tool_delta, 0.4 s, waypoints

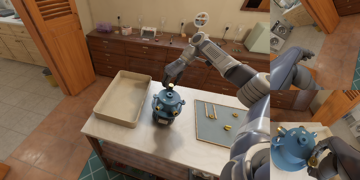R 193 440 486, -1 100 0, -93 -1 -37, 31, tips 15 24 124, 24 70 126, 7 70 125, -10 40 66, -21 39 59. L -490 338 184, 0 100 0, 53 0 -85, 96, tips 15 12 123, 21 -106 124, 4 -106 125, -13 -107 122, -28 -104 102. Base. Head -12 45. Camera 644, 1 70 71, 100 -1 0

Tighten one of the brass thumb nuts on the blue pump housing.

R501498500501500500488t500505500i500493500m500493500r500500499l500500500 L500502499 B500500500
